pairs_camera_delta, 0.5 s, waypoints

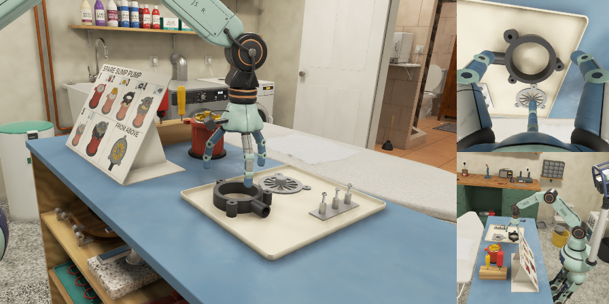R 23 36 783, -4 95 31, -23 -31 92, 132, tips 0 -75 147, 64 37 147, -64 37 146. Base. Camera 358, 4 -95 -31

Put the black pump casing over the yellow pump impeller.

position x=-1 y=+57 z=+13 rotation rx=-0.6 ry=+1.5 rz=+0.4 grip=+1 thumb thumb_x=+0 thumb_y=+0 thumb_z=-1 index index_x=+0 index_y=+0 index_z=+0 middle middle_x=+0 middle_y=+0 middle_z=+0 | base forward=+0 left=+0 turn_left=+0.0
